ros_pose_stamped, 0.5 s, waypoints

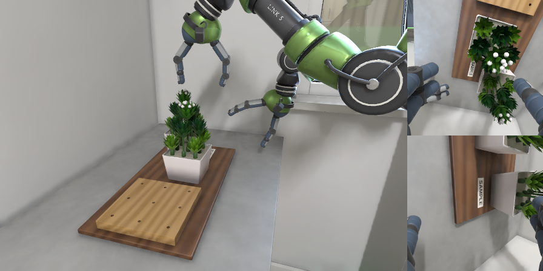R 438 -257 944, 69 -7 -72, 71 -7 70, 126, tips 0 -75 146, 12 74 147, -12 74 147. L 577 -138 1116, -1 -14 -99, 100 -9 1, 88, tips 0 55 147, 12 -50 147, -12 -50 147. Base. Camera 539 500 1216, 5 -93 -37, -100 -6 0
right_pose: {position: {x: 0.4378, y: -0.2573, z: 0.9441}, orientation: {x: 0.687, y: 0.622, z: 0.253, w: 0.278}}
right_gripper: {position: 0.1261}
right_thumb: {thumb_x: 0.0000, thumb_y: -0.0749, thumb_z: 0.1456}
right_index: {index_x: 0.0115, index_y: 0.0737, index_z: 0.1467}
right_middle: {middle_x: -0.0115, middle_y: 0.0737, middle_z: 0.1467}
left_pose: {position: {x: 0.5770, y: -0.1383, z: 1.1159}, orientation: {x: 0.736, y: 0.673, z: -0.050, w: 0.050}}
left_gripper: {position: 0.0883}
left_thumb: {thumb_x: 0.0000, thumb_y: 0.0550, thumb_z: 0.1467}
left_index: {index_x: 0.0115, index_y: -0.0504, index_z: 0.1468}
left_middle: {middle_x: -0.0115, middle_y: -0.0504, middle_z: 0.1469}
base: {forward: 0.0000, left: 0.0000, turn_left: 0.000}

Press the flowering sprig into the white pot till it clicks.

right_pose: {position: {x: 0.4359, y: -0.2567, z: 0.9447}, orientation: {x: 0.687, y: 0.622, z: 0.253, w: 0.278}}
right_index: {index_x: 0.0115, index_y: 0.0736, index_z: 0.1468}
right_middle: {middle_x: -0.0115, middle_y: 0.0736, middle_z: 0.1468}
left_pose: {position: {x: 0.5119, y: -0.0932, z: 1.1600}, orientation: {x: 0.736, y: 0.673, z: -0.052, w: 0.048}}
left_gripper: {position: 0.0857}
left_thumb: {thumb_x: 0.0000, thumb_y: 0.0521, thumb_z: 0.1463}
left_index: {index_x: 0.0115, index_y: -0.0510, index_z: 0.1466}
left_middle: {middle_x: -0.0115, middle_y: -0.0509, middle_z: 0.1469}
base: {forward: -0.0005, left: 0.0000, turn_left: 0.000}
